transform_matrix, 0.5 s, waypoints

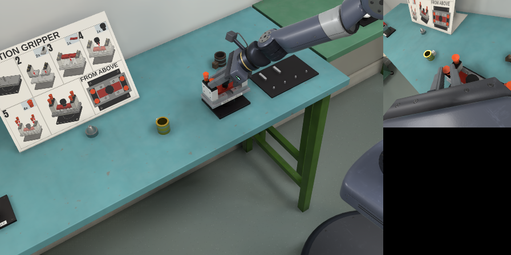R 593 246 133, 59 50 -64, 64 -76 -1, 16. Base. Camera -203 880 1030, 57 -38 -73, -63 -77 -9
matrix: 0.491 0.645 0.586 0.593 0.406 -0.764 0.501 0.246 0.771 -0.008 -0.637 0.133; gripper: 0.016
base: 0.000 0.000 0.000

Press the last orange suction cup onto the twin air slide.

matrix: 0.491 0.644 0.587 0.593 0.412 -0.765 0.495 0.246 0.767 -0.001 -0.641 0.137; gripper: 0.029
